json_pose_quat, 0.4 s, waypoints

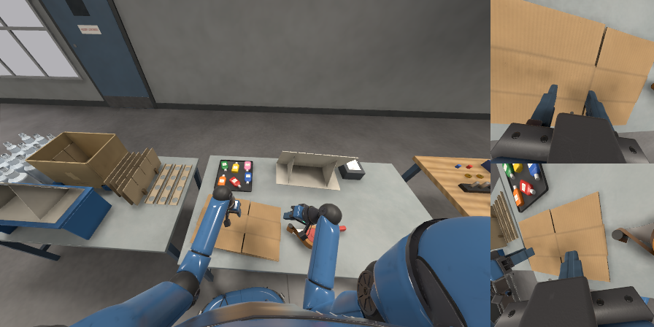R 412 -256 186, 42 41 -81, -29 -79 -54, 0. L 496 -15 125, 10 -16 -98, -32 -94 13, 50. Base. Head -9 47. Camera 108 -11 910, 67 -11 -73, -16 -99 0
{"right": {"position": [0.412, -0.256, 0.186], "rotation": [0.255, -0.930, 0.201, -0.170], "gripper": 0.000}, "left": {"position": [0.496, -0.015, 0.125], "rotation": [0.074, 0.983, -0.159, 0.061], "gripper": 0.050}, "base": [0.000, 0.000, 0.000], "head": [-0.160, 0.822]}

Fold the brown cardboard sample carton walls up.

{"right": {"position": [0.413, -0.257, 0.185], "rotation": [0.256, -0.930, 0.201, -0.170]}, "left": {"position": [0.481, -0.050, 0.075], "rotation": [0.001, 0.986, -0.167, 0.000], "gripper": 0.040}, "base": [0.000, 0.000, 0.001]}
